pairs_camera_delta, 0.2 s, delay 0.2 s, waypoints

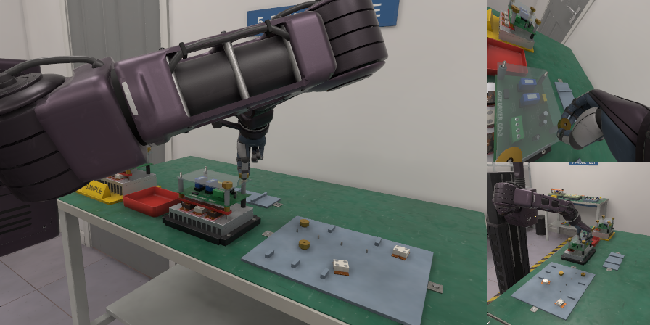R 2 25 730, -2 97 23, -6 -23 97, 14, tips 14 26 104, 20 53 105, 5 53 104, -8 34 50, -18 33 45. Base. Camera 324, 2 -97 -24

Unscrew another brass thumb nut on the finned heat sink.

position x=+0 y=+0 z=+0 rotation rx=+0.8 ry=-23.0 rz=-5.5 grip=-14 thumb thumb_x=+0 thumb_y=+17 thumb_z=-6 index index_x=-1 index_y=-10 index_z=-3 middle middle_x=+0 middle_y=-8 middle_z=-3 ring ring_x=+0 ring_y=+0 ring_z=-1 little little_x=+0 little_y=+0 little_z=-1 | base forward=+0 left=+0 turn_left=+0.0
